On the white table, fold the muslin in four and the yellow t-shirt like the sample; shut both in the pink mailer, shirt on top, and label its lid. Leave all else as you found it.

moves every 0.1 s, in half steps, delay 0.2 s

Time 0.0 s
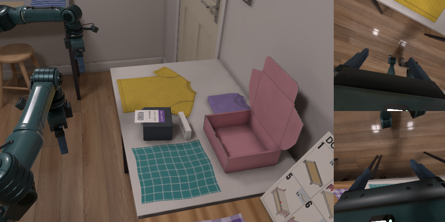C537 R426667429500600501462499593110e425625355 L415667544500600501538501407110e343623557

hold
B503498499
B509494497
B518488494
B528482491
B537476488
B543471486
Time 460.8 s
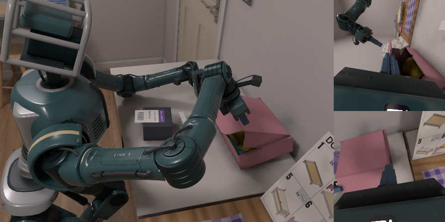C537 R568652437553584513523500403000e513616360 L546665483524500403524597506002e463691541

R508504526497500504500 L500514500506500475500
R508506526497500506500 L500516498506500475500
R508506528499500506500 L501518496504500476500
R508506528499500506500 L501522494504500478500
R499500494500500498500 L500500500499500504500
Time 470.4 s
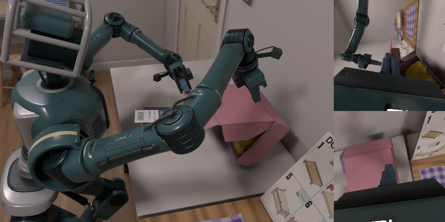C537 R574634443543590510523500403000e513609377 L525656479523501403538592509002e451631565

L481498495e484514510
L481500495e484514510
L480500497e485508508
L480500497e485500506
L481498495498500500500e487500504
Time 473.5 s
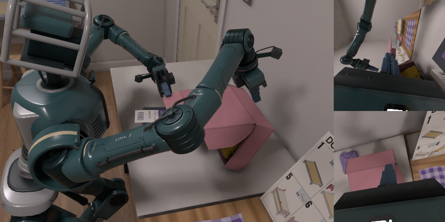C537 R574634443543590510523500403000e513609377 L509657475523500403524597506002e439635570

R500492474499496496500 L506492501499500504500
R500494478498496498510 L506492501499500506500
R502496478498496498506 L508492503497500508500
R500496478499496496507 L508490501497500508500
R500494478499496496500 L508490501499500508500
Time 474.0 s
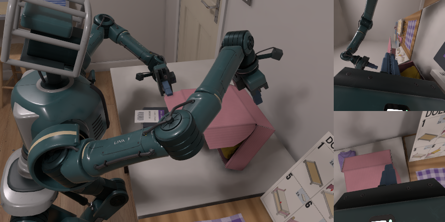C537 R574633438545589511526498404002e512609371 L510656475523500403520598505002e439634570

R499494480499496496500 L508488501499502508500
R501496480499496496500 L510488502496502510500
R499496482499496496500 L512486502496500510500
R499496482498496498500 L512486502498500512500
R499496484498494498504 L512486502498502512500
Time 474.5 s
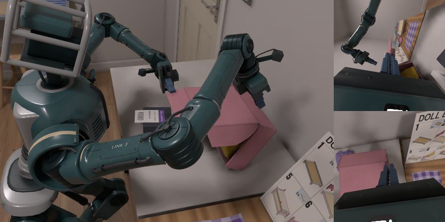C537 R574632432548587511530496405004e511609365 L513653476523500403511599503002e441632569

R499496484499496496500 L513486504496502512500
R498496486499496496500 L516484503496500512500
R498498488499496496500 L516484503496500513500
R498500488499496496503 L518484503496502513500
R498500489499496496500 L518484503496502513500
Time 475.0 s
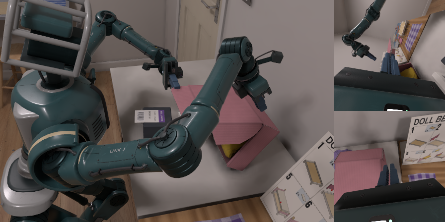C537 R573631428551585512533493406006e510610361 L516649476523500403501600500002e443630568

R497500491499496496500 L518484503496500513500
R497500493497494495500 L519484505496500513500
R497500493497494495500 L521484506496500513500
R495500493499494496500 L521484506496500513500
R495500493499494494506 L522484504496500513500
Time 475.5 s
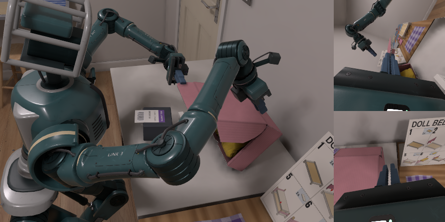C537 R573631425554583513538490408008e508610357 L522645478522500402487599497002e447626566

R495500493497492493500 L522482504496498513500
R495502493497492493503 L523482506495498515500
R495502495499494496500 L523484506495500515500
R495502495499494496500 L523484506496500513500
R495502495497494493500 L525484506496500513500
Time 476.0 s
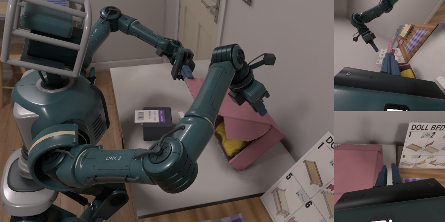C537 R571631424557581515542486410011e507611353 L527641479523500403476597494002e449624564

R495502495497494493500 L526484504496500513500
R497502495499494494500 L525486506496500513500
R497502495499492496503 L525486506496500512500
R495502495497492495500 L525488506496498512500
R494502497497494493500 L526490504496498512500
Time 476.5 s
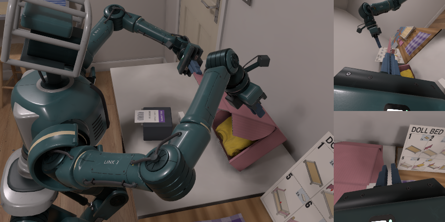C537 R570631422561578516546482413011e506613350 L534637480522500403464593492002e454621561

R497502495499494494500 L523492506496500512500
R497504495499494496500 L524492504496500512500
R496504497499494496500 L525494506496500512500
R496504499497494493503 L525494506496500512500
R498504498497494493500 L525494506496500510500
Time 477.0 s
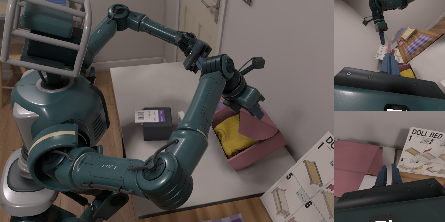C537 R569632421564575519551478417014e504614346 L541634482523500403453588489002e459619557

R498504498499494494500 L524494504496500510500e518508491
R498504498499492494500 L523494506496500510500
R500502500497492493500e493500491 L523496506496500510500
R500504502497494495500 L521496506497498508500
R500504502499494496503 L522496504497498508500
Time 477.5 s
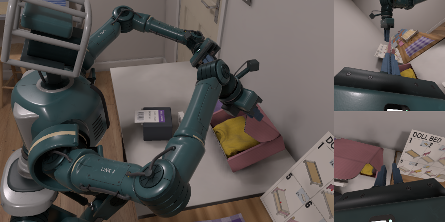C537 R568633421567571522554473421017e503616343 L548632483522500403444582488002e464620554

R500506502499494496500 L522494504497500506500
R502508502499494494500 L522494504497500506500
R503510507499494494500 L519496505497500506500
R503510509499494496500 L517496505497500506500
R503512509497494495500 L517496505497500506500
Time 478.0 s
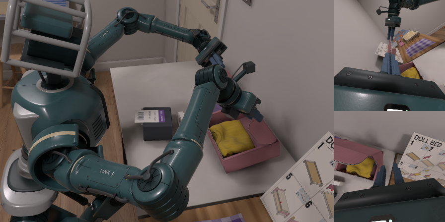C537 R569635421569568524557468424020e503617341 L553631485523500403439578486002e469620550

R503512509497494493500 L517496505497500504500
R502514511499494494500 L516498503497500504500
R504514511499494494503 L514498502497500504500
R506514513499494496500 L513498504497500504500
R506514513499494496500 L513498504497498504500
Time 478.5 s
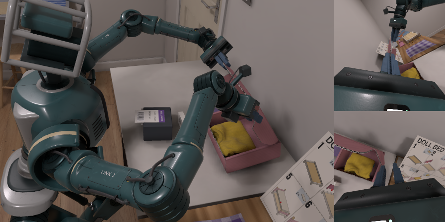C537 R569637424571565526559464428020e503618341 L558631486522500403435574485002e472621548

R506516515499494494500 L510498502
R506516513497494493500 L508498501498500502500
R506516515497494495500 L508498501
R506516513499494496500 L508498501498500502500
R503510509 L506498501
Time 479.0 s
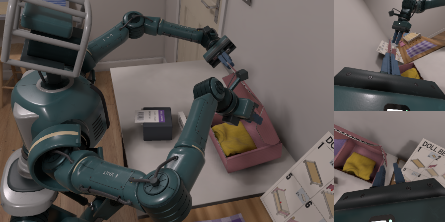C537 R571642428573562529561459432023e505621343 L561631486523500403432572484002e475622545

hold
hold
R500500500
hold
R498506500504504501500 L500500500498500500500
R494514501508510501503 L502500500498500502500
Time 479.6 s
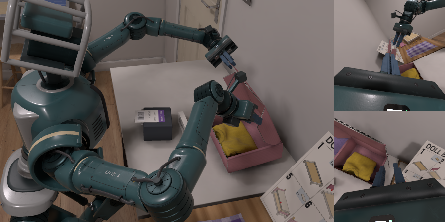C537 R572644429573561531562458434023e506621343 L562630486523500403431571484002e475622545

R490518500510512502500 L504500501497500504500
R488520502510510502500 L506500501497500504500
R488524502510510502500 L506500501497500506500
R488526502510512504500e502502500 L506500501497500506500
R485528504510512504500 L508502501497500508500
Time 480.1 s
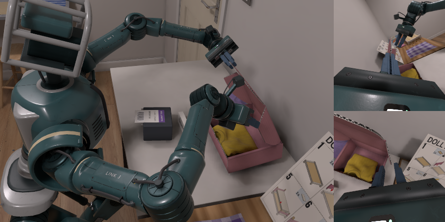C537 R570647429575560529558464427026e506623343 L563631487523500403430569483002e476623544

R485528504508510501504 L508502501497500508500
R485532504508510503500 L510502504497500508500
R487532504510510504505 L510502504497500508500
R489532504510510502500 L510502502497500508500
R489534502510512502500 L510502502496500510500
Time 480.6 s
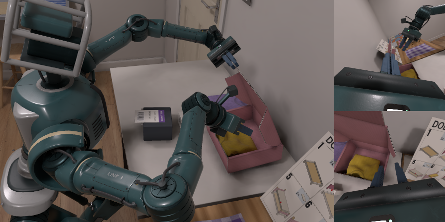C537 R566655430576559527550472418030e507625343 L565631487523500403425564482002e478624542

R491534505510512504500 L510502502496500510500
R493534507510510504503 L508502503497500508500
R497532506510510502500 L508504501497500508500
R499532506510512502500 L510504502497500508500
R499530506510512504500e510508516 L510506502497500508500
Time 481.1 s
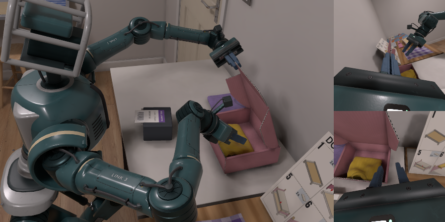C537 R564664432577559524542481411035e510629344 L567632488523500403420557481002e480625540

R499530506508510503500 L510506504497500508500
R499526506510510502500 L508504501497500508500
R499528506510510502500 L508504501497500506500
R501524506510510502500 L506506501497500506500
R501524504510512504503 L506506501497500506500
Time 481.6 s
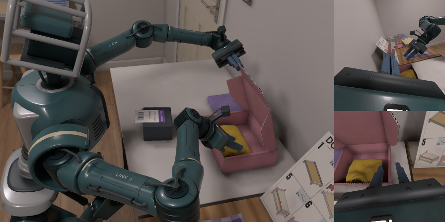C537 R564672433578558521533490406035e512633347 L570633488523500403416550481002e483628537

R501522504510512504500 L506504501497500504500
R503520505508510501500 L506506501497500504500
R503518505 L506508503497500504500
R504518503502502500500 L506510501497500504500
R504514503 L506510501497500504500
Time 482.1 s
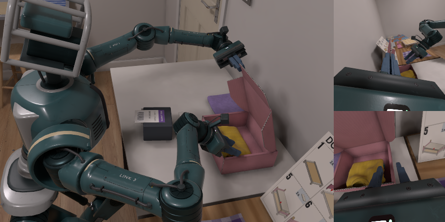C537 R564678434579558519524499403038e514637350 L571634489523500403414547480002e484629535

R504512503 L504510501497500504500
R504508503
hold
hold
hold
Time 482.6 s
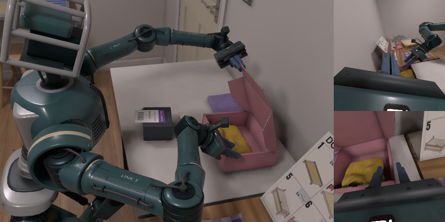C537 R565681435579558518523500403038e515639351 L572634489522499403413545480002e485630534

hold
L502508500
L502504500
L502502500
L502500500
hold
L500500500502500502510
L500500502502500500507
hold
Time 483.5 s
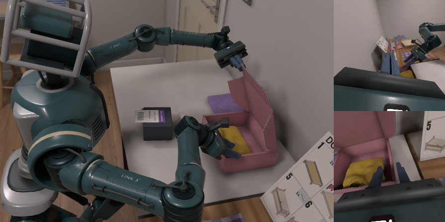C537 R565681435579558518523500403038e515639351 L572634489522499403413544480002e485630534

hold
L500500500500500500507
hold
L502500502500500500510
L501498504
